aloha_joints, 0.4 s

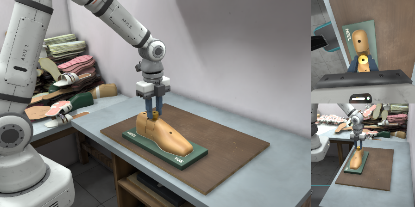R joints 21 19 116 0 45 84, 484 -161 125, 0 0 -100, 96 -26 0, 29. Torso joints 494. Camera -254 -734 568, 73 56 -40, 60 -80 -4
[0.364, 0.324, 2.025, 0.002, 0.793, 1.473, 0.26, 0.494]

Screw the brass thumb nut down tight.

[0.364, 0.323, 2.025, 0.002, 0.794, 2.133, 0.00, 0.494]
